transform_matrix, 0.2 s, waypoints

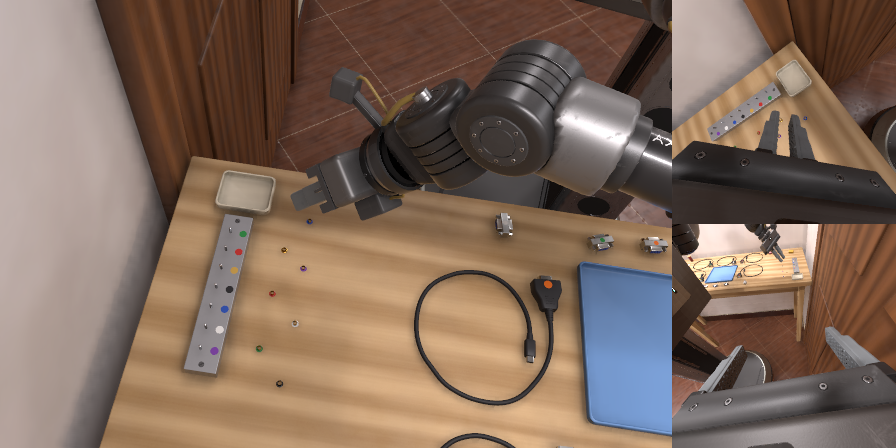R 478 -84 280, -18 83 -53, 95 28 12, 110. L 343 580 98, 59 1 -80, -49 -79 -37, 15. Camera 230 943 688, 11 -50 -86, -94 -32 7
right matrix: -0.241 0.954 -0.177 0.478 0.482 0.276 0.832 -0.084 0.843 0.115 -0.526 0.280; gripper: 0.110
left matrix: 0.638 -0.489 0.595 0.343 -0.613 -0.790 0.008 0.580 0.466 -0.370 -0.804 0.098; gripper: 0.015

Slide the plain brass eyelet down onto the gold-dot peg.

right matrix: -0.241 0.954 -0.177 0.478 0.481 0.276 0.832 -0.084 0.843 0.115 -0.526 0.280
left matrix: 0.811 -0.209 0.546 0.350 -0.294 -0.953 0.071 0.590 0.506 -0.218 -0.835 0.079
